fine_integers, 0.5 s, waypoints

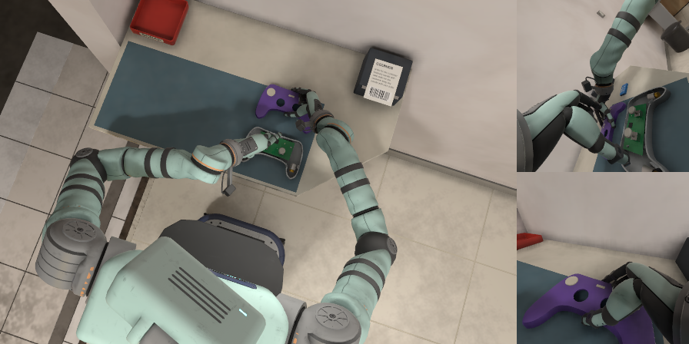R 552 -40 11, -2 69 -72, 100 2 -2, 40, tips 13 5 105, 14 77 107, 5 38 54. L 399 -6 93, 35 -11 -93, -65 69 -33, 57, tips 13 8 104, 13 -87 105, 5 -37 63. Base. Camera 149 -66 1204, 16 4 -99, 31 -95 1
55189,-3972,1120,-17568,-17742,-6911,3966,1266,499,10496,1362,7654,10716,509,3796,5360,39921,-645,9293,-10907,26200,-3519,5720,1294,810,10376,1265,-8673,10460,517,-3666,6252,0,0,0

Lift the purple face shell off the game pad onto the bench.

55186,-3966,930,-17583,-17729,-6843,2491,1516,4451,9572,1530,4004,10300,508,3798,5351,40196,-2199,7678,-3916,25633,-1298,5697,1223,779,10431,1216,-8670,10466,518,-3664,6314,14,2,1
